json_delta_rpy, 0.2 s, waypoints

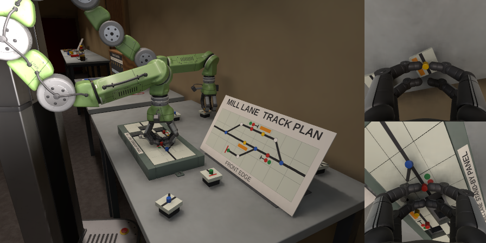R 373 -78 38, 0 0 -100, -100 8 0, 8, tips 18 -13 131, 18 11 131, -18 7 130, -18 -6 130. L 590 321 29, 0 0 -100, -17 99 0, 11, tips 18 14 130, 18 -13 130, -18 -13 130, -18 12 131. Base. Camera 429 -903 423, 2 94 -34, 100 -3 -2

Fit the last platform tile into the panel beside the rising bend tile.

{"right": {"position": {"x": 0.0, "y": 0.0, "z": -2.0}, "grip": 0.09, "thumb": {"thumb_x": 0.0, "thumb_y": -1.2, "thumb_z": -0.3}, "index": {"index_x": 0.0, "index_y": 0.7, "index_z": -0.3}, "middle": {"middle_x": 0.0, "middle_y": 0.7, "middle_z": -0.3}, "ring": {"ring_x": 0.0, "ring_y": 0.3, "ring_z": -0.4}}, "left": {"position": {"x": -0.7, "y": -0.2, "z": -0.8}, "rotation": {"roll": -0.4, "pitch": 0.0, "yaw": 0.2}, "grip": 0.04, "thumb": {"thumb_x": 0.0, "thumb_y": -1.2, "thumb_z": 0.4}, "index": {"index_x": 0.0, "index_y": 2.0, "index_z": 0.3}, "middle": {"middle_x": 0.0, "middle_y": 5.0, "middle_z": 0.0}, "ring": {"ring_x": 0.0, "ring_y": -5.0, "ring_z": 0.0}}, "base": {"forward": 0.4, "left": 0.1, "turn_left": 0.0}}
